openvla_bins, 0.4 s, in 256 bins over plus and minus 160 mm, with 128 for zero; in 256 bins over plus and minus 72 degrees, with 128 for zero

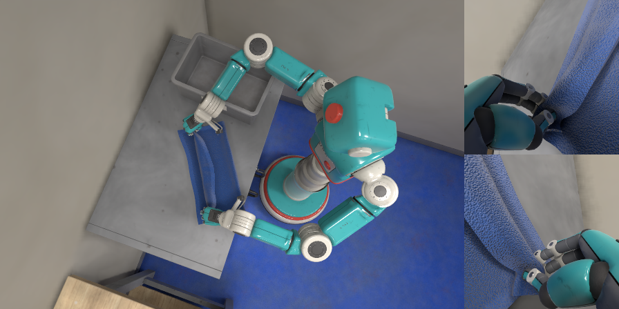R -127 -77 1060, -2 16 99, -89 46 -9, 0, tips 12 26 80, 14 37 82, 2 30 83, -9 28 80, -17 30 72. L -68 182 993, -16 20 97, 95 29 10, 0, tips 12 -32 78, 14 -40 83, 3 -38 82, -8 -33 80, -19 -33 72. Camera 1033, 0 -25 -97

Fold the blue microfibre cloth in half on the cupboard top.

127 128 129 128 128 128 145 121 84 157 130 163 142 126 161 137 127 147 129 127 147 128 128 129 129 128 128 128 149 121 174 155 129 94 141 127 103 135 127 111 128 128 111 128
